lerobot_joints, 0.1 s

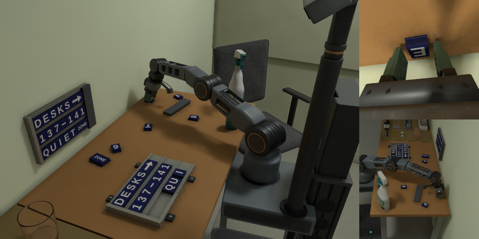R joints 33 64 31 9 70 -30, 651 -350 28, 30 -2 -95, 8 100 0, 48. Torso joints 467. Base. Camera 111 970 690, 24 -84 -49, -96 -27 0
{"j1.pos": 32.9, "j2.pos": 64.0, "j3.pos": 30.7, "j4.pos": 9.0, "j5.pos": 69.8, "j6.pos": -30.2, "grip.pos": 51, "t1.pos": 467.0, "forward.pos": 0.0, "left.pos": 0.0, "turn_left.pos": 0.0}

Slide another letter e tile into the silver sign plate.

{"j1.pos": 32.9, "j2.pos": 64.8, "j3.pos": 30.2, "j4.pos": 9.1, "j5.pos": 69.4, "j6.pos": -30.3, "grip.pos": 26, "t1.pos": 467.0, "forward.pos": 0.1, "left.pos": 0.0, "turn_left.pos": 0.0}
